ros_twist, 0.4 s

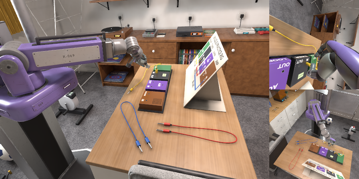R 403 500 114, 53 43 -74, -78 59 -21, 8, tips 17 29 104, 18 67 105, 6 36 87, -9 31 78, -18 32 70. Base. Camera 767 -348 550, -40 74 -54, 90 43 -9

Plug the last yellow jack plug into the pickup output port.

twist: {linear: {x: -0.087, y: -0.117, z: -0.027}, angular: {x: -0.55, y: 0.30, z: 0.38}}
gripper: {position: 0.008}
thumb: {thumb_x: 0.000, thumb_y: 0.000, thumb_z: 0.000}
index: {index_x: 0.000, index_y: 0.000, index_z: 0.000}
middle: {middle_x: 0.000, middle_y: 0.000, middle_z: 0.000}
ring: {ring_x: 0.000, ring_y: 0.000, ring_z: 0.000}
little: {little_x: 0.000, little_y: 0.000, little_z: 0.000}
cmd_vel: {linear: {x: 0.000, y: 0.000}, angular: {z: 0.000}}
